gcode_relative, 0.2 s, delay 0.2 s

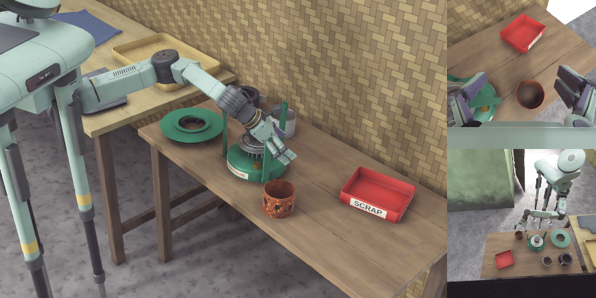R 413 -705 961, 38 -61 -69, -85 -52 -1, 120. Base. Camera -887 -1108 1901, 74 35 -58, 44 -90 2

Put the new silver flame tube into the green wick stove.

G91 G1 X38.9 Y13.9 Z23.6 A-0.1 B-0.2 C1.4 S120.0
